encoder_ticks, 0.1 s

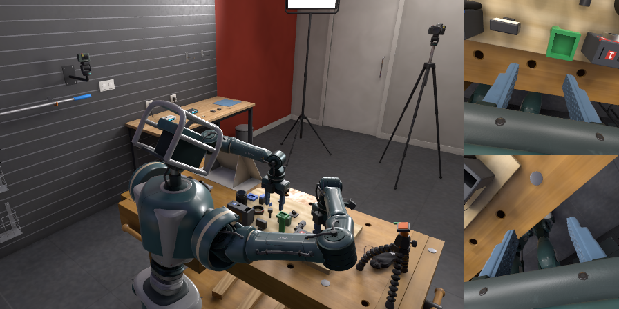R joints 123 64 -115 109 -75 91 60, 417 -313 225, 0 0 -100, -31 -95 0, 64. L joints 108 7 -103 78 -70 83 77, 474 -26 203, -1 0 -100, 16 -99 0, 58. Torso joints 474. Base. Camera -433 -843 969, 58 70 -40, 77 -64 -1
3450,2777,740,3289,1196,3079,2733,64,3277,2122,871,2936,1255,2997,2926,58,474,0,0,2048

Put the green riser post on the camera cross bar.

3451,2778,741,3292,1195,3080,2734,64,3278,2123,871,2939,1255,2996,2928,58,474,19,-22,2064
